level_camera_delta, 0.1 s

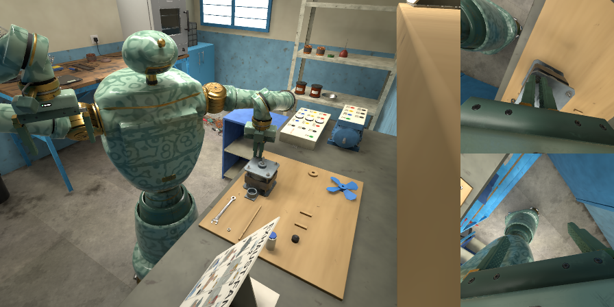R -392 317 498, 0 100 0, -86 0 -51, 110. L 122 510 761, 0 100 0, 97 0 -26, 9. Base. Camera 633, 2 56 83, 100 -3 0

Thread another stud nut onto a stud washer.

R500500500 L500501500499525501497 B500500500
